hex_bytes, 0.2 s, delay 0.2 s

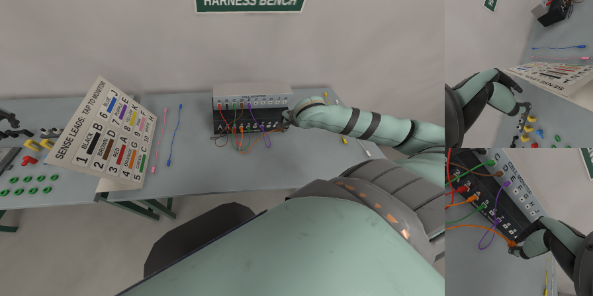R 257 465 407, 10 100 0, 1 0 100, 2, tips 12 28 105, 13 48 106, 6 37 55. L -510 276 227, -24 97 8, -31 0 -95, 15, tips 13 -20 104, 13 -59 105, 5 -36 62. Base. Head -26 55. Camera 628, 1 83 55, 100 -1 0

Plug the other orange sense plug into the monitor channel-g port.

8599197D97F4834508FE180180F7FF7FB7E67F48008008008038047FD800800800CFA800800800800800800800800800800800800800800
